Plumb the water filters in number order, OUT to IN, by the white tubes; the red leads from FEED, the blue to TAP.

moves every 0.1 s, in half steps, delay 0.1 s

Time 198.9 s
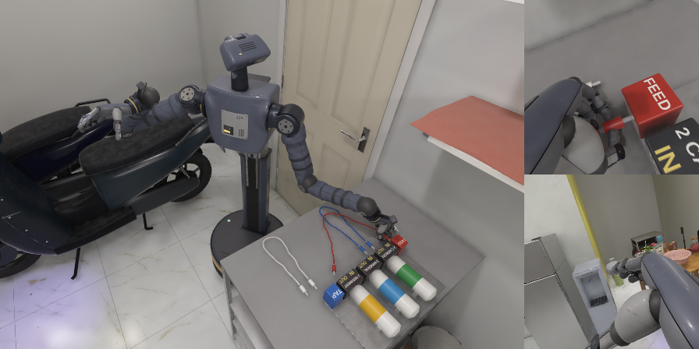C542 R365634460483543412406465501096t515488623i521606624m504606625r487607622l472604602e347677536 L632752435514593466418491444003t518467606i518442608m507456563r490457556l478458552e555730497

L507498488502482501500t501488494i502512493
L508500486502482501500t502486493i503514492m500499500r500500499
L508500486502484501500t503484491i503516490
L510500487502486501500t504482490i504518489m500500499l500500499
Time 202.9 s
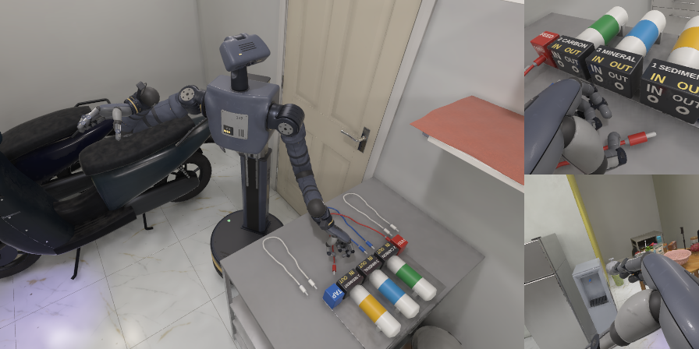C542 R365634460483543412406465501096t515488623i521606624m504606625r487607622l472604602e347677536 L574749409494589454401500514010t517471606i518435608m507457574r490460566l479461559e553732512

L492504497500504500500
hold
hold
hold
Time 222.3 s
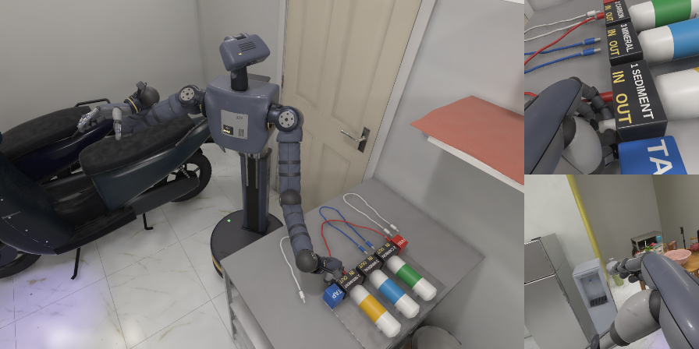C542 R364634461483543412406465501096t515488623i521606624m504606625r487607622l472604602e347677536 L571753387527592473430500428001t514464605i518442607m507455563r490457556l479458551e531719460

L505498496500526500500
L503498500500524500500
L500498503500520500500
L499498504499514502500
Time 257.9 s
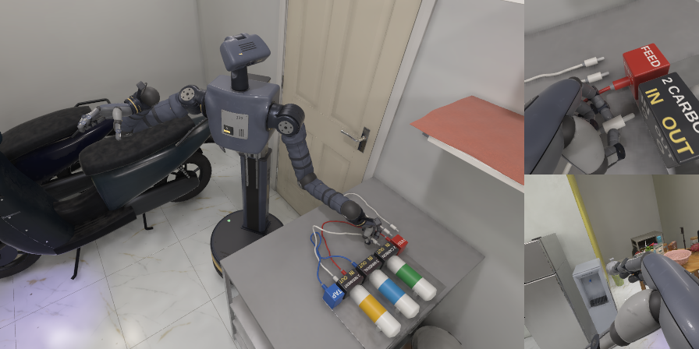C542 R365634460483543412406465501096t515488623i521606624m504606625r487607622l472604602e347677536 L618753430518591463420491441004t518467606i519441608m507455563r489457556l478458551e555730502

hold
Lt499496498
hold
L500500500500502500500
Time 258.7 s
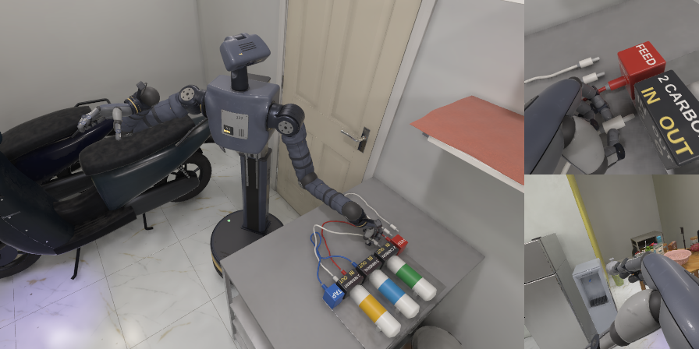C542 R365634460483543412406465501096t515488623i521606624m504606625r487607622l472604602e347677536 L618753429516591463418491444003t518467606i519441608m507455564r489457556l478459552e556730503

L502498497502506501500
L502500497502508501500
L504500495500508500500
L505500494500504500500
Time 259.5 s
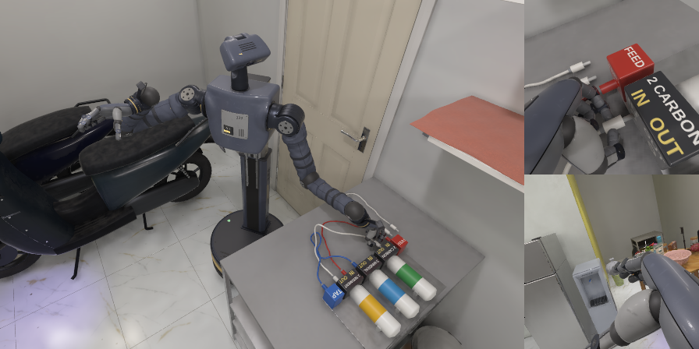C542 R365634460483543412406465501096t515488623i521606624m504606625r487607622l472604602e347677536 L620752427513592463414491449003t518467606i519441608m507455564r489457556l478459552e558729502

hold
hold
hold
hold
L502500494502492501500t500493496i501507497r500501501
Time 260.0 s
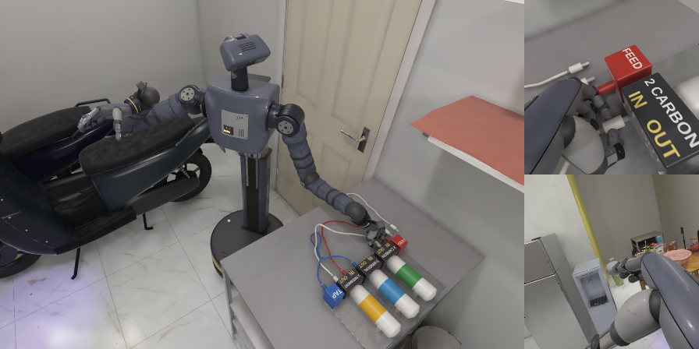C542 R365634460483543412406465501096t515488623i521606624m504606625r487607622l472604602e347677536 L620752426513592462414491449003t518467606i518441608m507455564r489457556l478459552e559729502

L505500491502482501500t501490494i502510495
L506500489502478501500t501488494i502512494
L507500488502480501500t502487493i503514492m500500499r500499499e504492465
L509500485502480501500t502485492i503516491l500499499e507492465
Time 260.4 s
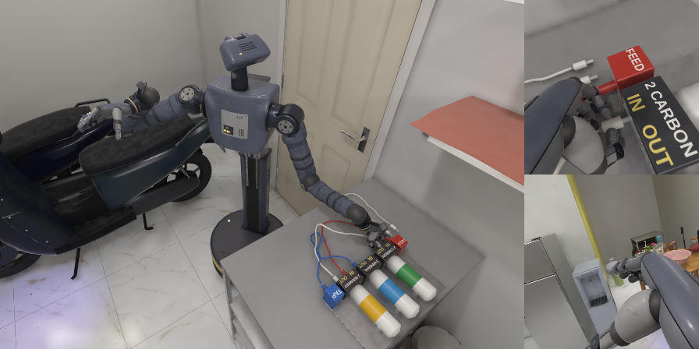C542 R364634461483543412406465501096t515488623i521606624m504606625r487607622l472604602e347677536 L621753426516592465420491440002t517465605i519441608m507455564r490458557l478459552e558729497

L511500486502480501500t503482490i504517489
L511498486500484500500t504480489i504519488
L511498486501486498500t506479487i505521486
L511500486501488498500
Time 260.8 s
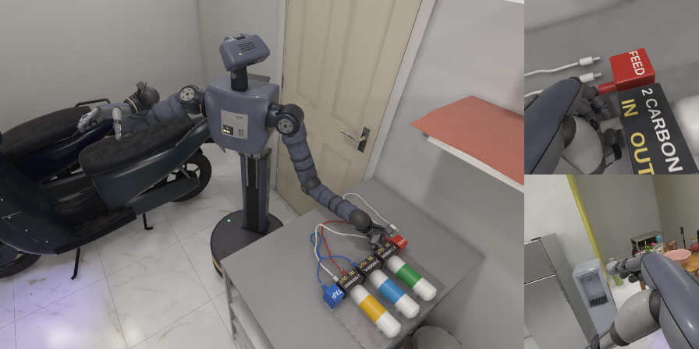C542 R364634461483543412406465501096t515488623i521606624m504606625r487607622l472604602e347677536 L622753424520593468429491430001t514465605i518442607m507455563r490457556l478458551e558728490

L512500484
L514500485500508500500
L510500490498522499500
L505498496497528498500
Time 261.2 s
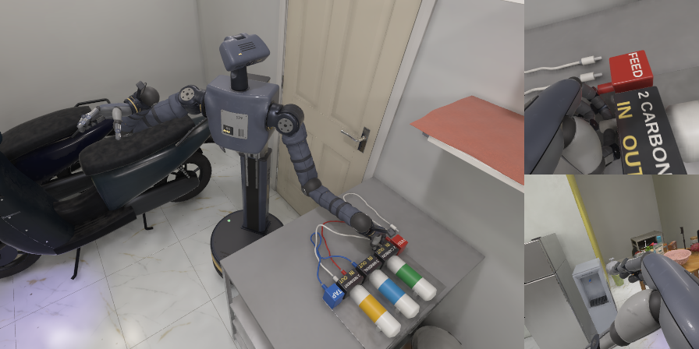C542 R364634461483543412406465501096t515488623i521606624m504606625r487607622l472604602e347677536 L623753423520593469430492429001t514464605i518442607m507455563r490457556l478458551e559727490

L503498500498528499500
L502498501498524499500
L499498504498518499500
L496498505500512500500
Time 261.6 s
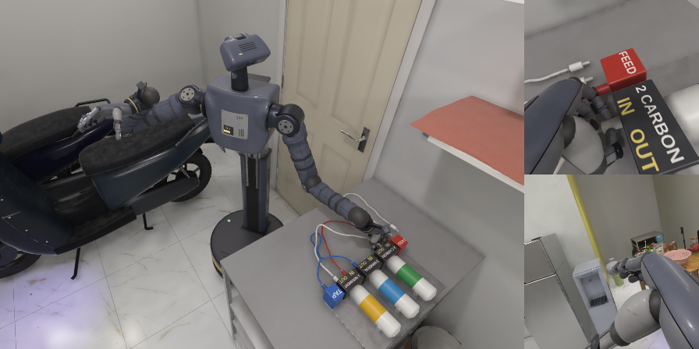C542 R365634460483543412406465501096t515488623i521606624m504606625r487607622l472604602e347677536 L622753423516592464418492443001t517465605i518442607m507455563r490457556l478458551e559729497

L496498505500506500500t503480487i504519488
L496498505t503479486
Lt503478485i505520486
Lt502478486
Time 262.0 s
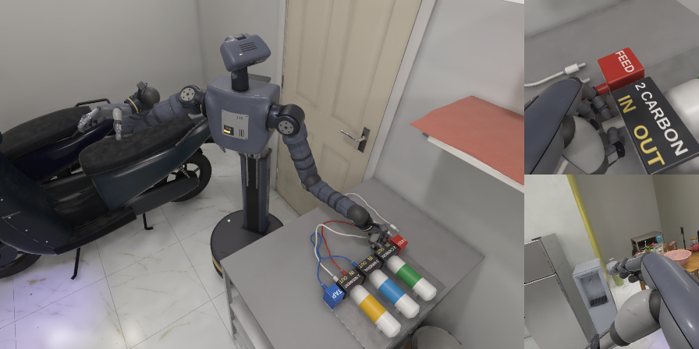C542 R365633460483544412407465501096t515488623i521606624m504606625r487607622l472604602e347677536 L622753424514592463416492446001t519465605i519442608m507455563r490457556l478458551e559729498

hold
Lt501483490i503516490
L498498503t500494497i501506497
L496496502t500501500i500499500
L494482508t500502500i499499500
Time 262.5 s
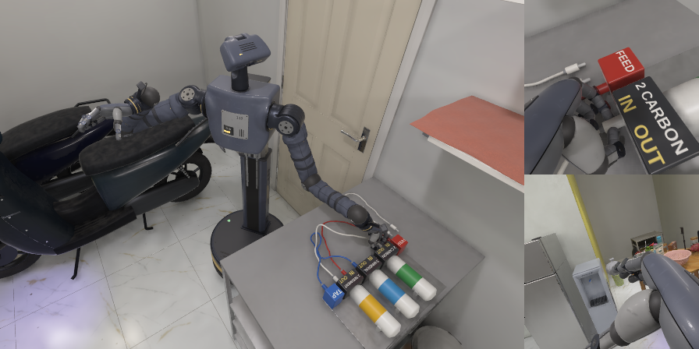C542 R365634460483544412407465501096t515488623i521606624m504606625r487607622l472604602e347677536 L622753424514592463416492446002t519465606i519441608m507455563r490457556l478458551e559729498

L491466515t500503500i499498499e507498510
L489456521t500504499i499497499
L490456525t499504500i499495500m500501505r500502503l501502502
L506466538498498496500m500502507r500501503l501503504
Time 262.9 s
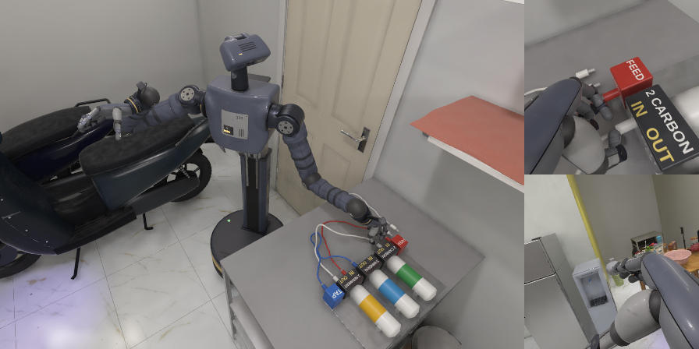C542 R365634461483543412406465501096t515488623i521606624m504606625r487607622l472604602e347677536 L620744428514592463416492446009t519470605i518437608m507456564r490457557l478458551e560729500

L525480552496498489500t499501501m500501508r500502506l501501504
L541494567492496484500m500500506r500501504l500501503e496504570
L551508578492496481500t499500501e493502581
L551522575495496486500m500499502r500500502l500500502e492498572
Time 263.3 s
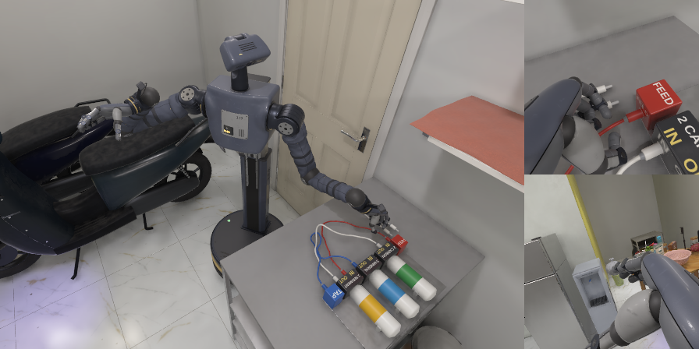C542 R365634460483543412406465501096t515488623i521606624m504606625r487607622l472604602e347677536 L628742441525588459417498445010t518471606i517435608m507457573r490459562l478461556e559729514

L545532563r500500502l501500502e496496555
L535534547503498500500m499500501r500500502
L526530532r500500502l501500502
L512518517m500500501
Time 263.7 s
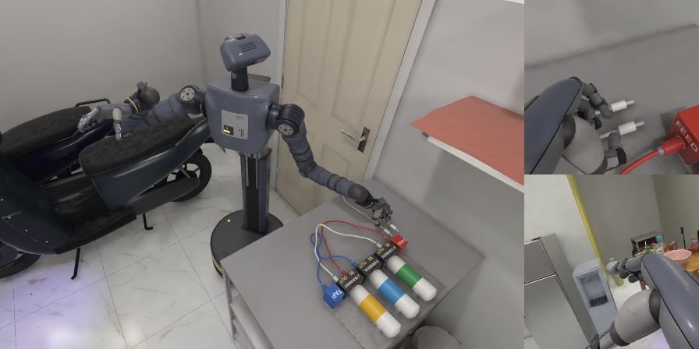C542 R365634460483543412406465501096t515488623i521606624m504606625r487607622l472604602e347677536 L636749452527588460417500444010t517471607i517435608m506457574r490459564l479461558e559728522

L502506507
Lr500501501l500500501
hold
L501502496502500501500
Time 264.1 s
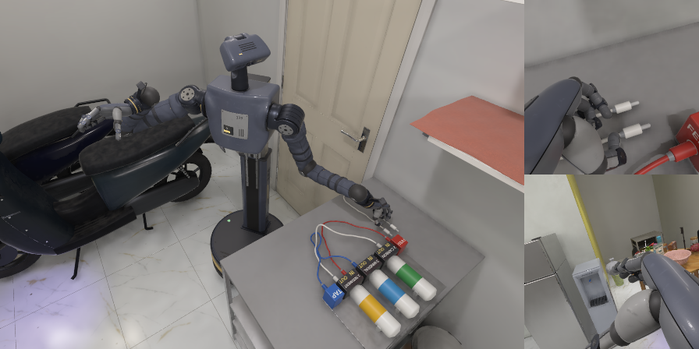C542 R365634460483543412406465501096t515488623i521606624m504606625r487607622l472604602e347677536 L636750453527588460417500444011t517471607i517435608m506456574r490460566l479461559e558728523

L509514485503502502500
L515528474506504502500
L514534473506504502500
L509534482503502502500
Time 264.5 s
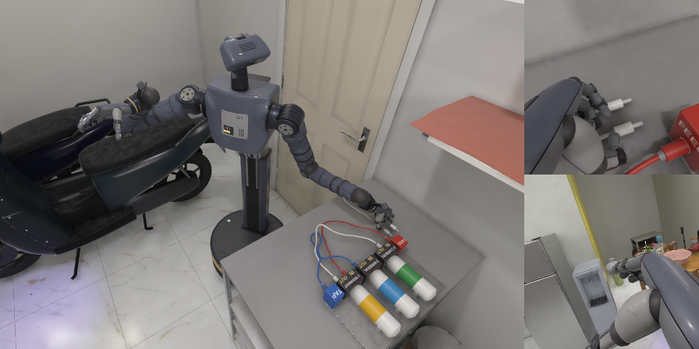C542 R365634460483543412406465501096t515488623i521606624m504606625r487607622l472604602e347677536 L638755449525590463416501445011t517471607i517435608m507456574r490460566l478461560e561728519

L505530491
L502522497
L500512500e503498502
hold
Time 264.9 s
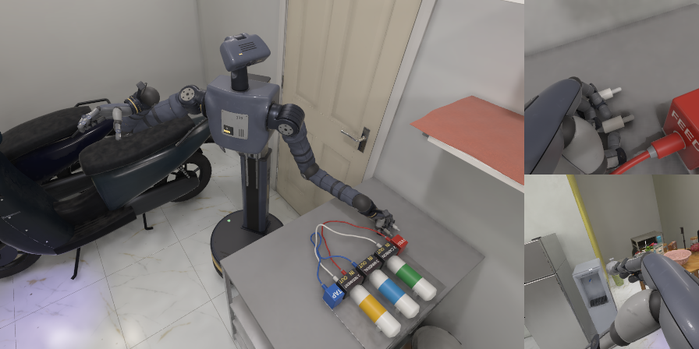C542 R364634461483543412406465501096t515488623i521606624m504606625r487607622l472604602e347677536 L639759447524590463416500446010t518471606i517435608m507456574r490460566l478461560e561728518

hold
L500504500
Lt500495500i501505500
hold
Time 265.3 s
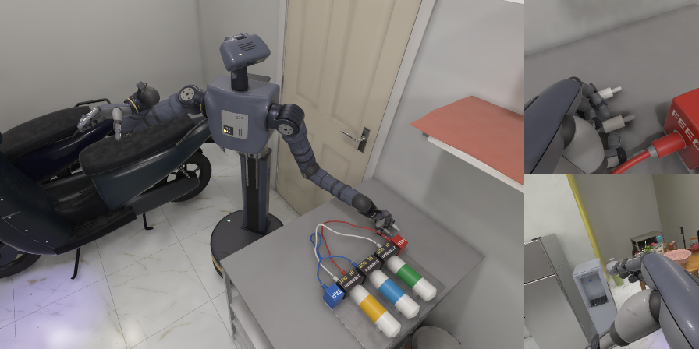C542 R364634461483543412406465501096t515488623i521606624m504606625r487607622l472604602e347677536 L639759447524590463416500446009t518470606i518436608m507456574r490460566l478461560e561728518

Li501505500
Li500505500
Lt500500499i500503499
Lt500495497i501508496m500500497r500499498l501500498
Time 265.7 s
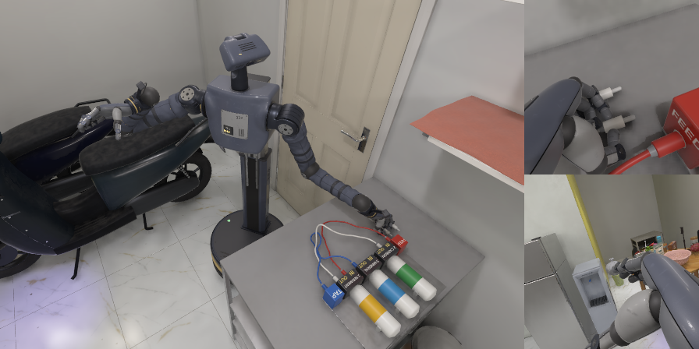C542 R364634461483543412406465501096t515488623i521606624m504606625r487607622l472604602e347677536 L639759447524590463416500446004t518467607i518440608m507456574r490460566l478461560e561728518

Lt501488494i503512493r500500497
Lt501487494i503512493m500500497r500500497l501500497
L500498500i502512494m500500497r500500497
L502494501m500500497r500500497l501500498
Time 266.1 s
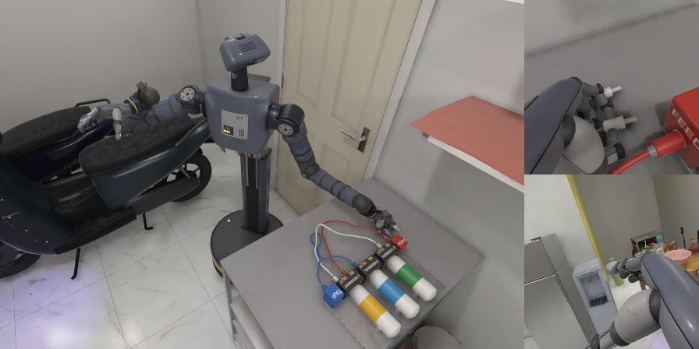C542 R364634460483543412406465501096t515488623i521606624m504606625r487607622l472604602e347677536 L639759447524590463416500446002t518466606i524443607m507456570r490460563l479461557e561728518

L502486501t501489495i497510495m500500497r500500497l500500498
L500476500t501493497i495506497m500500497r500500497l500500498
L499472502t502495498i496505498m500500497l500500498
L498474503m500500497r500499497l500499498
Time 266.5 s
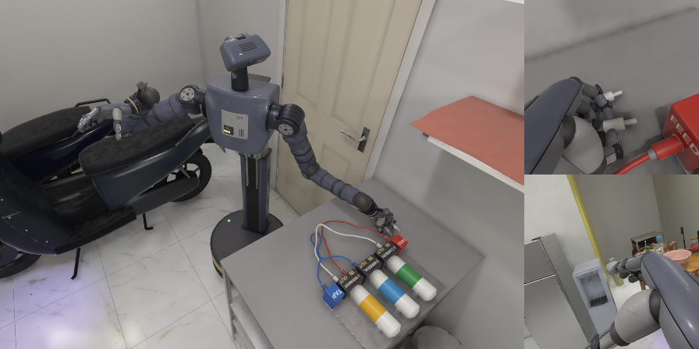C542 R365633460483543412406465501096t515488623i521606624m504606625r487607622l472604602e347677536 L639756447524590463416500446002t517466606i519442608m507456567r490460560l479460554e561728518

L498480503t501494497m500500497l500499498
Ll500499498
hold
Lm500499499r500499499l500499499
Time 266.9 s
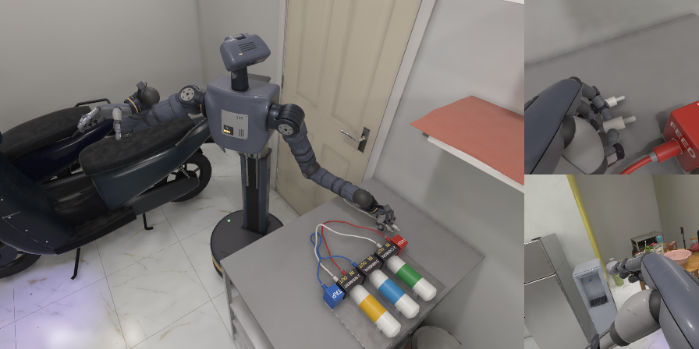C542 R365633460483543412406465501096t515488623i521606624m504606625r487607622l472604602e347677536 L639753448524590463416500446002t517466606i519442608m507456564r490459557l478459552e562728518

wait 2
Lr499499499
hold
L494492498498500499500
L478476496495500496500t501495498r500499500
L459462488492498497500
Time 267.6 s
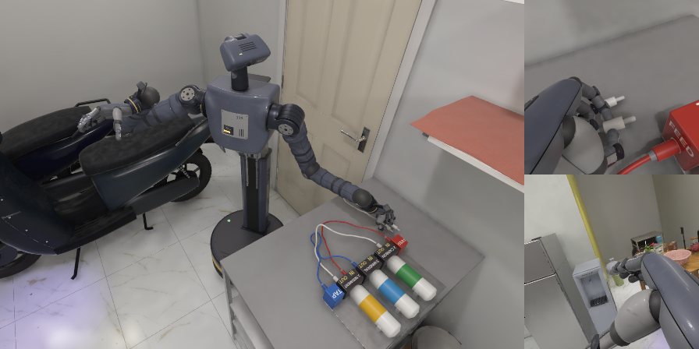C542 R365633460483543412407465501096t515488623i521606624m504606625r487607622l472604602e347677536 L637751447525589462416500446003t517466606i519442608m507455563r490458556l478458551e561728518

L438458472490496503500e480510487
L425468457490496510500e479510469
L420486446492496517500t500493497i501507496e477512452
L419498438496496522500i501508496e475510438
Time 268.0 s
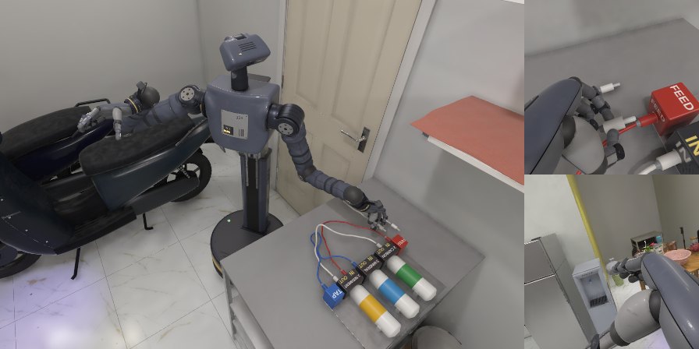C542 R365634461483543412406465501096t515488623i521606624m504606625r487607622l472604602e347677536 L622744439521587456418492443003t517467606i519442608m507455563r490457556l478458551e556731512

L417504434496496525500e473508434
L419504435494496524500e469504433
L419504438496496522500t501495498i501505497e466504436
L428508442497496520500t501496498i501505498e468500443
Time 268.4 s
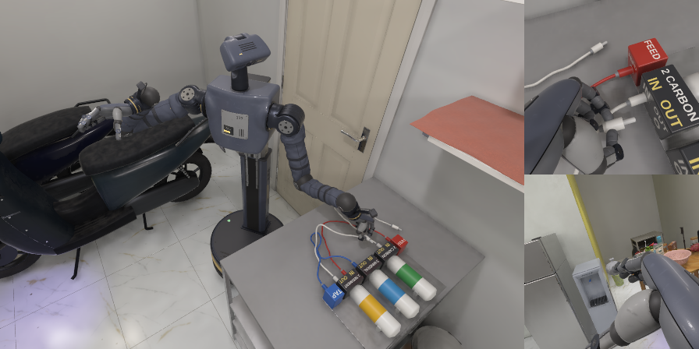C542 R365634460483543412406465501096t515488623i521606624m504606625r487607622l472604602e347677536 L604745425508588454423476441003t516466606i518442608m507455563r490457556l478458551e549732498

L448520450498498516500e475498458
L471530460497498510500
L489534469
L497530478
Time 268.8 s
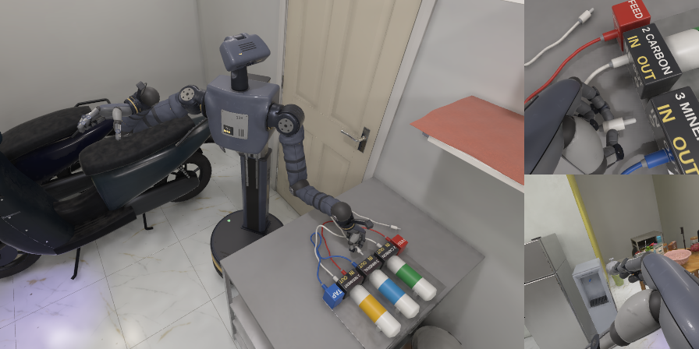C542 R365634460483543412406465501096t515488623i521606624m504606625r487607622l472604602e347677536 L596750416502588453426469440003t517467606i518442608m507455563r490457556l478458551e545731491

hold
L501504498
hold
hold
L500500500
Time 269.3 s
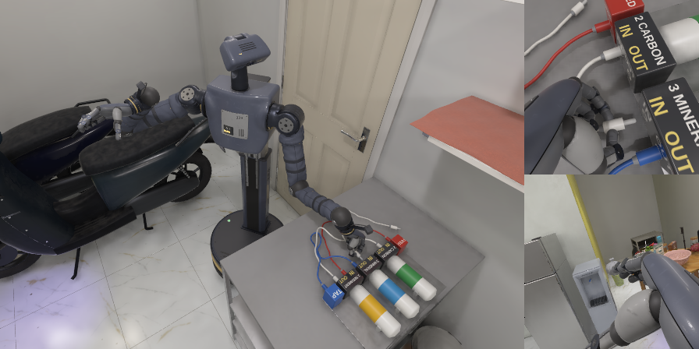C542 R365634460483543412406465501096t515488623i521606624m504606625r487607622l472604602e347677536 L596752415502588452426469440003t517467606i518442608m507455563r490457556l478458551e544731491

hold
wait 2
L501500498500498500500
L502500497502496501500
L504498495502494501500
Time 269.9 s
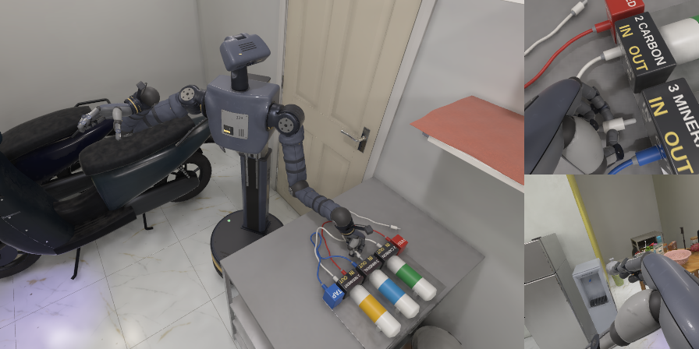C542 R365634460483543412406465501096t515488623i521606624m504606625r487607622l472604602e347677536 L596752414502588452426469440003t517467606i518442608m507455563r490457556l478458551e544731490

L504498495502494501500
L501500496500494500500
L501500496500494500500
L502500497502496501500
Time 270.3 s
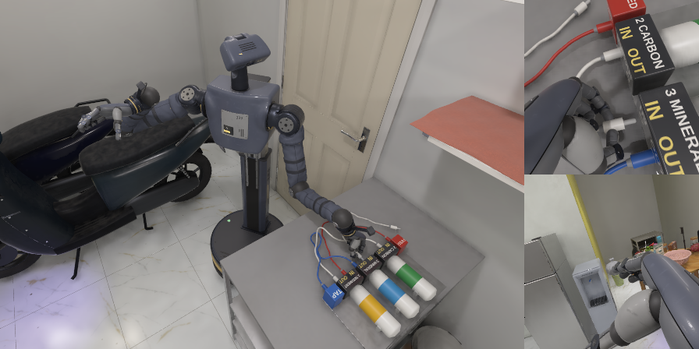C542 R365634460483543412406465501096t515488623i521606624m504606625r487607622l472604602e347677536 L597752413504588453429469436003t517467606i518442609m507455563r490457556l478458551e544731488

L504500495502496501500
L505500494
L506500492
L506500492
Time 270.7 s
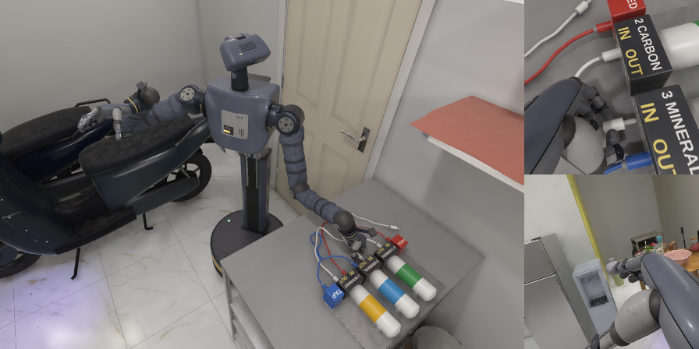C542 R365634460483543412406465501096t515488623i521606624m504606625r487607622l472604602e347677536 L598752412504589454431469435003t517467606i518442609m507455563r490457556l478458551e544730485

L506500492
hold
hold
L500500497
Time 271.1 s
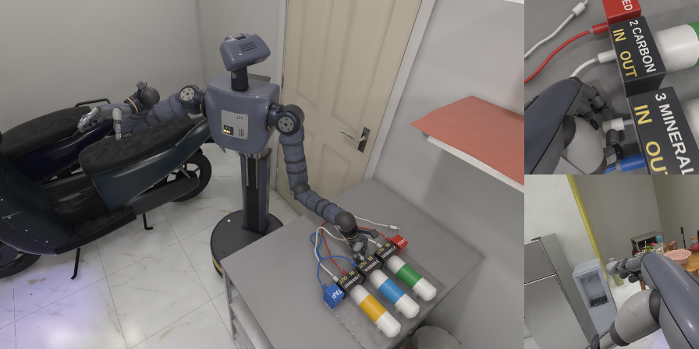C542 R365634461483543412406465501096t515488623i521606624m504606625r487607622l472604602e347677536 L598752411504589454431469435003t516466606i518442609m507455563r490457556l478458551e545730485

hold
L501500498t502494498i501507497m500500501r500500501l501500501
L504500495500498500500t502490495i502510494m500500502
L506500492502494501500t503485492i503515491m500500501
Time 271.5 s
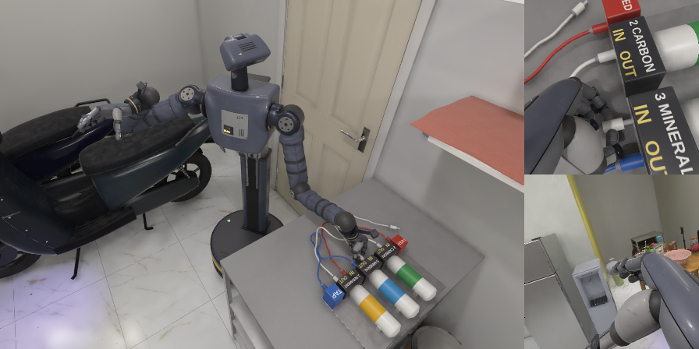C542 R365634461483543412406465501096t515488623i521606624m504606625r487607622l472604602e347677536 L599752411504589454431469434003t516466606i518442608m507455563r490457557l478458552e545730484

L507500488502494501500t504481489i504518488
L508500486502496501500t504479488i504520487m500500499r500500499l500500499
L510500487502496501500t505477486i505521485
L510500487500494500500t505476485i505522484
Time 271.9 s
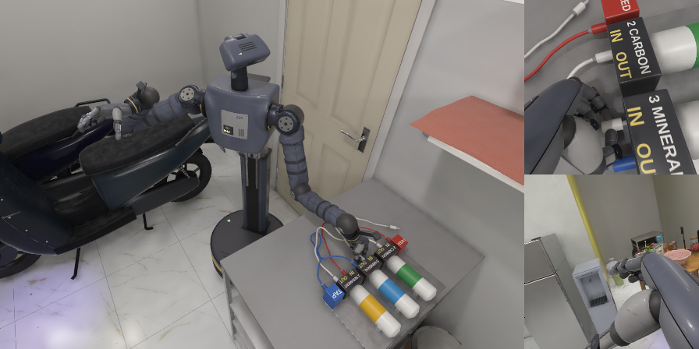C542 R364634461483543412406465501096t515488623i521606624m504606625r487607622l472604602e347677536 L600752409505589456434470431002t515465606i518443607m507455564r490457557l478458551e546728481

L511500486i505522485m500500499
L511498483501498498500
L511498483502498501500
L512500481500498500500
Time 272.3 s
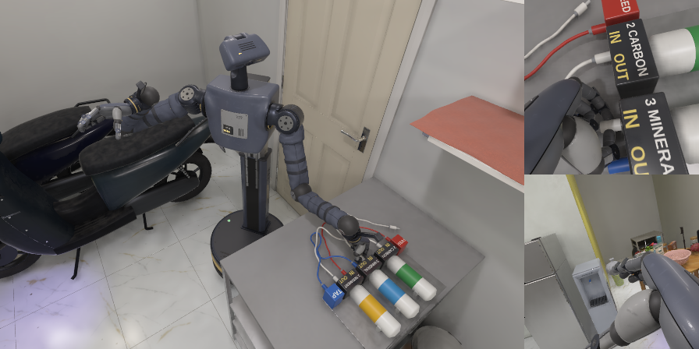C542 R364634461483543411406465501096t515488623i521606624m504606625r487607622l472604602e347677536 L600752409506590457436470429001t512464605i518442607m507455563r490457556l478458551e546727479

L512500484498502499500
L507498491498504499500
L505498494498506499500
L501498498498508499500
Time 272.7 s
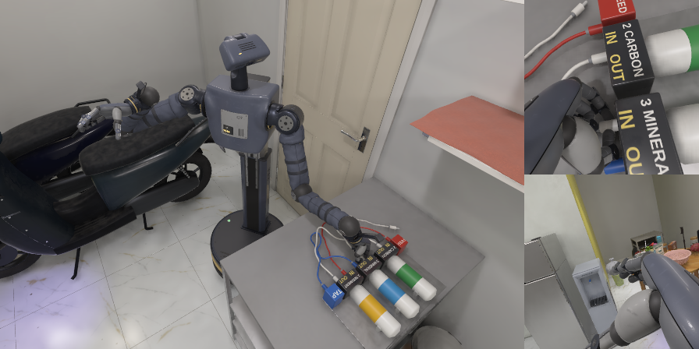C542 R364634461483543412406465501096t515488623i521606624m504606625r487607622l472604602e347677536 L601752408506589456434470431001t513464605i518442608m507455563r490457556l478458551e546727479

L499498502498506499500
L498498503498504499500
L496498505
L495498506500502500500
